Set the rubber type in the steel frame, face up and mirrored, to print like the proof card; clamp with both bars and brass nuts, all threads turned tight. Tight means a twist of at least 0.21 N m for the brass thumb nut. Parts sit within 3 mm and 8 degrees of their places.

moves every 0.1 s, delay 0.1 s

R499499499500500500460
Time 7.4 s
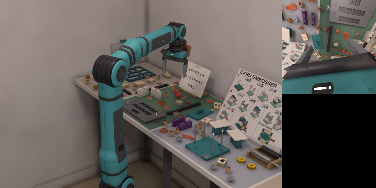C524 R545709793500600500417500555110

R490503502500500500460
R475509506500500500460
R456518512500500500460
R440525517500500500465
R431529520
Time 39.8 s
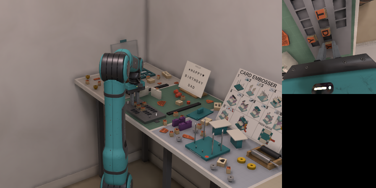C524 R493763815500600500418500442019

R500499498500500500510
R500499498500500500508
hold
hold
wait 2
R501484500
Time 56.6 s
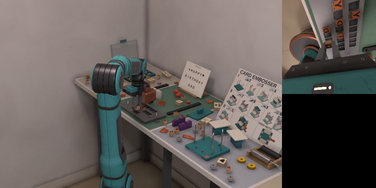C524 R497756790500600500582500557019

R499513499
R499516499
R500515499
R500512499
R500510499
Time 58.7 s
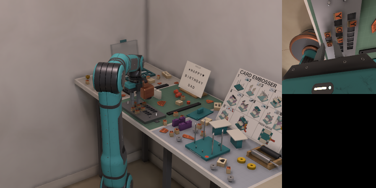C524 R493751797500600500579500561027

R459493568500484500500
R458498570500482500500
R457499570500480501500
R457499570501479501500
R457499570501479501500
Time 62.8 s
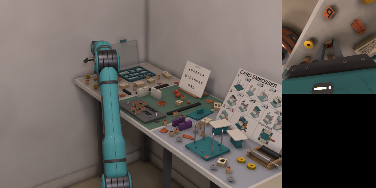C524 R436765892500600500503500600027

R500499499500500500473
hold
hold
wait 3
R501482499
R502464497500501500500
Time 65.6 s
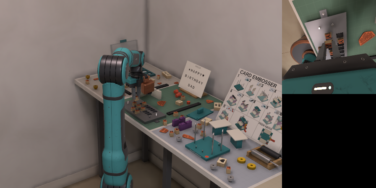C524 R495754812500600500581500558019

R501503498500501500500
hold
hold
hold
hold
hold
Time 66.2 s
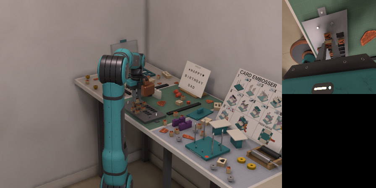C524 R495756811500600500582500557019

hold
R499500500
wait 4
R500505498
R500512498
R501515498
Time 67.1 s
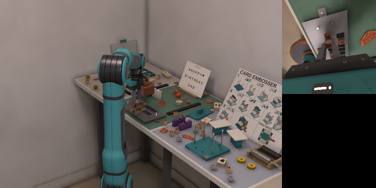C524 R495756811500600500582500557019

R501514498
R500511498
R500509499
R500507499
hold
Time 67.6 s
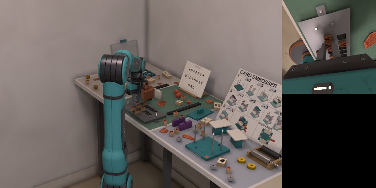C524 R496761811500600500582500557019

hold
hold
hold
R499499499500500500510
R499499499500500500508
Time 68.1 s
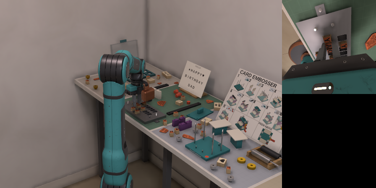C524 R496763811500600500582500557022

hold
hold
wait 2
R499483500
R497468503500498500500
R486455515500493500500
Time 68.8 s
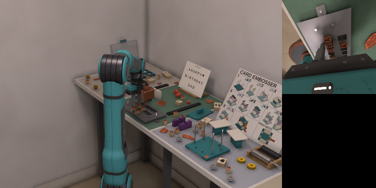C524 R495761811500600500582500557027

R474455528500488500500
R461467543500482500500
R452482552500477500500
R447493557500473500500
R445497558501470501500
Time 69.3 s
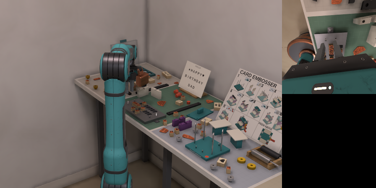C524 R483748825501600499568500573027

R445498558501468501500
R445499559501466501500
R445500559500465501500
R445500559500465501500
R445500559501464501500
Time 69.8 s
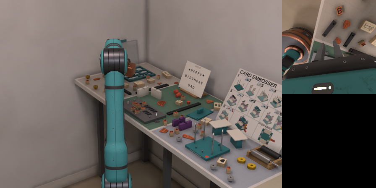C524 R461747849501600499529501596027

R445499559501464501500
R445499559501465500500
R445499559501467500500
R446500559501469501500
R446500558500471501500
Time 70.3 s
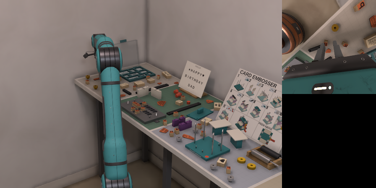C524 R438748873501600500481501598027

R447502557500474501500
R451505553500477501500
R461510541501483501500
R474514528501488501500
R486511514
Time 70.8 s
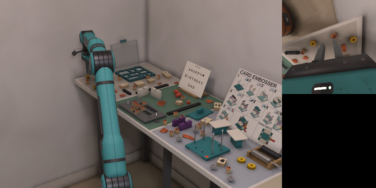C524 R419750894500600499450501586027

hold
hold
hold
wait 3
R501509499
R501520499
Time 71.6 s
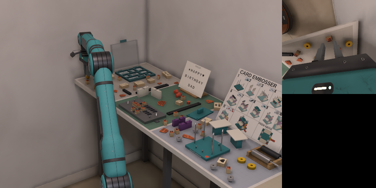C524 R416753897500600500447500585027

R501527499
R500526499
R500521499
R500516498
R500511498
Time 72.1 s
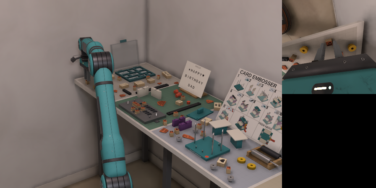C524 R417762897500600500447500585027

hold
hold
hold
hold
R500498499500500500473
hold
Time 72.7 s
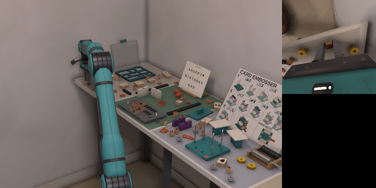C524 R417765897500600500447500585027

hold
hold
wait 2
R501482499
R502464498
R510447490500504500500
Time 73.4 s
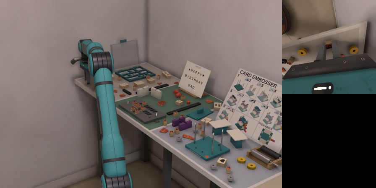C524 R417763897500600500447500585019

R520441480500508500500
R536453465500514500500
R548469453500518500500
R557486446500523500500
R560494443500526499500
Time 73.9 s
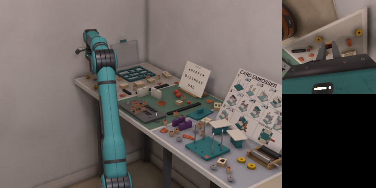C524 R428745886499600500461500592019

R561497442500528499500
R560498441500530499500
R561498441500532500500
R561498441500533500500
R561499441499534500500
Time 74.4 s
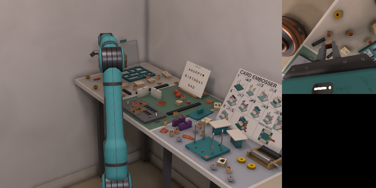C524 R453745863499600501501499600019

R561499442499534499500
R561499441499534499500
R561498441500533499500
R561498441500532499500
R561498442500531500500
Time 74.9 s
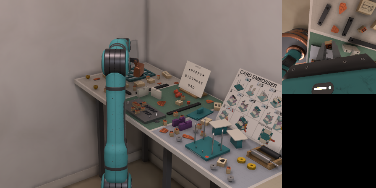C524 R477745840499600501546500589019

R561499442499529500500
R560501443499526500500
R557510446499523499500
R550521452500519499500
R535529466500514499500
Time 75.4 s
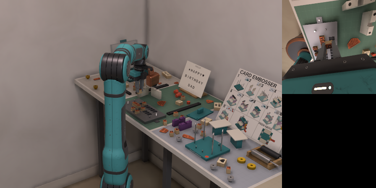C524 R501746818499600501576500565019

R521530480
R509522491
hold
hold
R500500499
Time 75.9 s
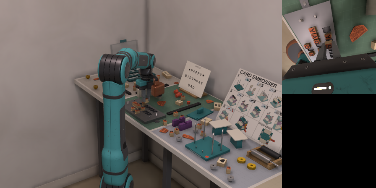C524 R508756811500600501582500558019

hold
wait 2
R500506500
R500513500
R500516500
R500514499
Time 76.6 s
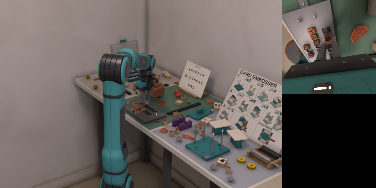C524 R508758812500600501582500558019

R500511499
R500510499
R500507499
hold
hold
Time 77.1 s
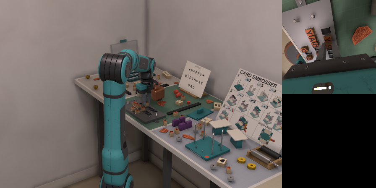C524 R509761811500600501582500558019

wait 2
R500503500
R500501500
R500501499
R501501498
hold
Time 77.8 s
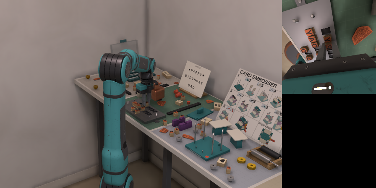C524 R509762811500600501582500558019

R501501499
R500501501
R499501502
hold
R498501501500500500500
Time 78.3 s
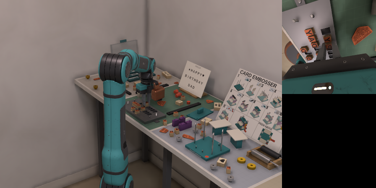C524 R509762811500600500582500558019

R498501500
R498501499
R499501498
R500501497
hold
R500501498
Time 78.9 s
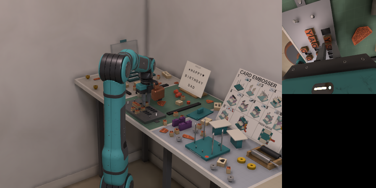C524 R509762812500600501582500558019

R500502499
R500503499
R500504499
R500505499
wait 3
R500503499
R500501499
R501501498
R502501496
R502501497
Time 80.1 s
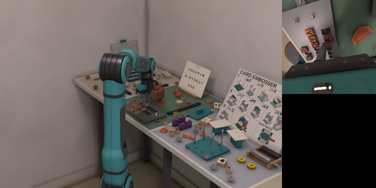C524 R509762812500600501582500558019

R502501499
R500499502
R499498504
R497498504
R496498503
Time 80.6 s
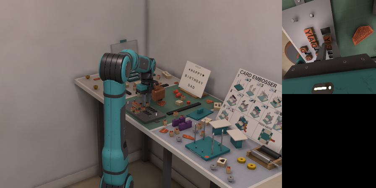C524 R509762811500600499582501558019

R496499502
R496499500
R498499498
R499499496
R500498498
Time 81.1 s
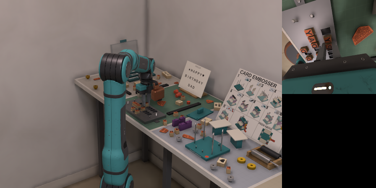C524 R509762811500600500582500557019

R500499500
hold
R499501500
R499502500
R499502500
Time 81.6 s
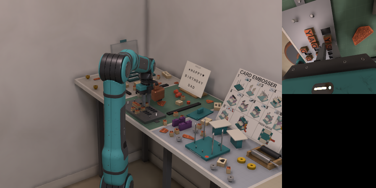C524 R509763811500600500582500558019

hold
R500500500
hold
hold
hold
R499499500500500500510
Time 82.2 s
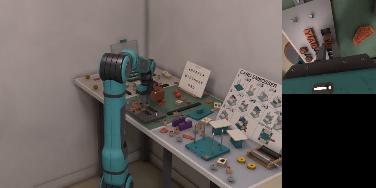C524 R509763811500600500582500558019

R499499500500500500508
hold
R500498499
hold
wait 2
R499482500
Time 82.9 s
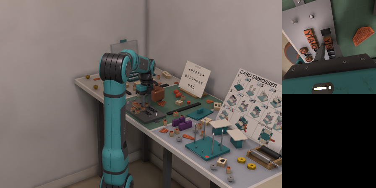C524 R509763812500600500582500558027

R496466504
R486455518501497500500
R475456534501494500500
R463469551500490500500
R455483561500488500500
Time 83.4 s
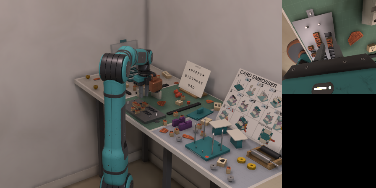C524 R504750818500600500580500561027

R451493566500486500500
R450498567500485500500
R450499568500484501500
R450499568500483501500
R449500568501483501500
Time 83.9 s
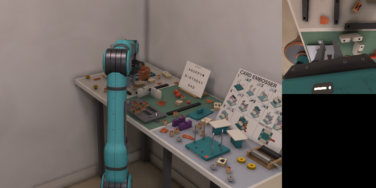C524 R485747845500600499566500575027

R449500568501483500500
R450500568501484500500
R450500568501485500500
R451501567501486501500
R454504562501488501500
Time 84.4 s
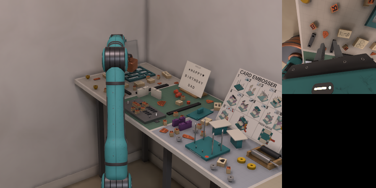C524 R464748873501600500547500588027

R464510549500491501500
R475515533500494501500
R487512517
R494506507
R498501502501500500500
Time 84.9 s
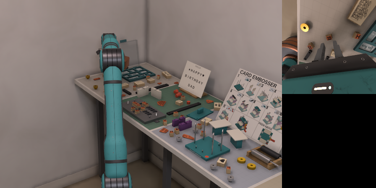C524 R452752889500600499538501593027

hold
hold
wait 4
R501498498
hold
hold
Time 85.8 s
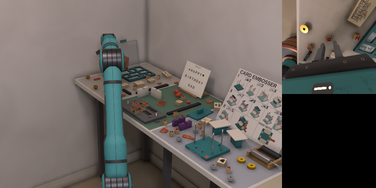C524 R452753889500600500538500593027

hold
hold
R500509499
R499520499
R499527499
R499526498
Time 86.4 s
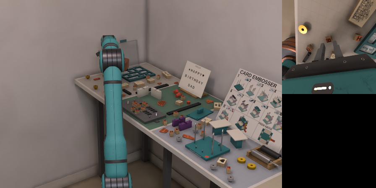C524 R452756889500600500538500593027

R500521498
R500516498
R500510499
hold
hold
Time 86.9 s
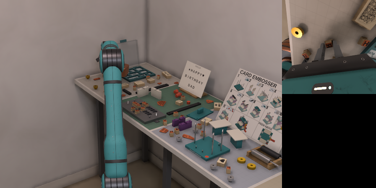C524 R452764889500600500538500593027

hold
hold
R501499499500499500473
hold
hold
hold
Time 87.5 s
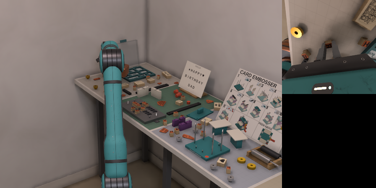C524 R452765889500600500537500593019

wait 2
R500482499
R501465497500501500500
R506447488501502500500
R513441476501504500500
R523452458500506500500
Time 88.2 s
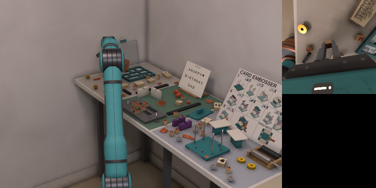C524 R453754888500600500538500592019

R532469444500508500500
R538486434500510500500
R541494429500511500500
R541497427499512500500
R541498427499513500500
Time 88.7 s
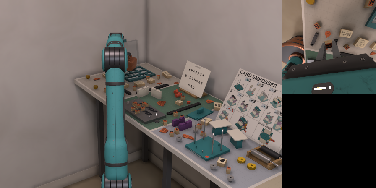C524 R466744865500600501549500587019

R541498428499514499500
R541499428500514499500
R541499427500514499500
R541499427500514500500
R541498427499514500500
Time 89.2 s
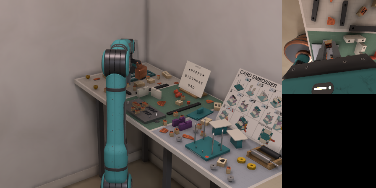C524 R483744836500600501565500576019

R541498428499513500500
R541498428499512499500
R541501429500512499500
R538511433500510499500
R533522441499509500500
